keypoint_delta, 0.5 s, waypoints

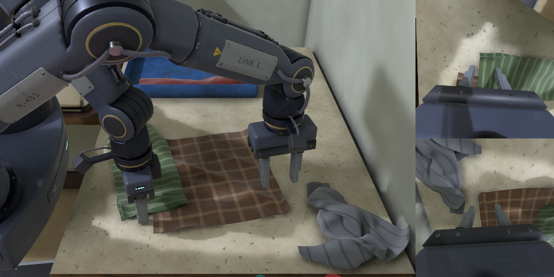R 135 534 608, 5 100 0, -98 5 -20, 46. L -131 595 593, 0 100 6, -30 -6 95, 46. Base. Camera 611, 0 59 81, 100 0 0

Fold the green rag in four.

R499500499501499501501500502 L500506500500499501500500501 B500500500
